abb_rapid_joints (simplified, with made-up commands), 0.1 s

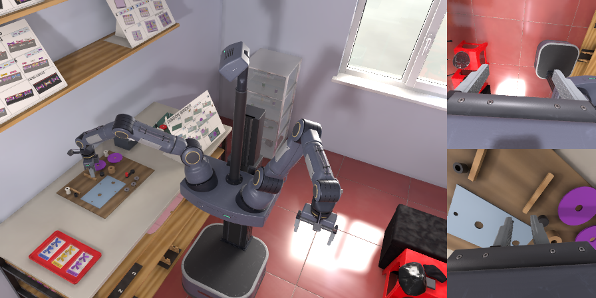R joints 49 45 -40 68 26 57 -32, 233 -715 77, 0 0 -100, -81 -59 0, 30. L joints 28 1 2 79 -18 91 -28, 342 463 407, 0 0 -100, 0 -100 0, 110. Torso joints 536. Base. Camera 1201 487 1441, -70 -32 -64, -44 90 4
T_ROB_R: MoveAbsJ [49.3,44.6,-40.0,67.5,26.3,56.8,-32.5], v10, fine, tool0;
T_ROB_R: g_MoveTo 30.4;
T_ROB_L: MoveAbsJ [28.0,0.9,2.3,78.7,-18.0,91.4,-27.6], v10, fine, tool0;
T_ROB_L: g_MoveTo 110.0;
Set_torso [535.8];
Set_base [0.0,0.0,0.0];

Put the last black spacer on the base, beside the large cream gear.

T_ROB_R: MoveAbsJ [48.9,47.4,-36.7,61.9,23.2,58.4,-41.0], v300, fine, tool0;
T_ROB_R: g_MoveTo 32.1;
Set_base [0.0,0.1,0.0];
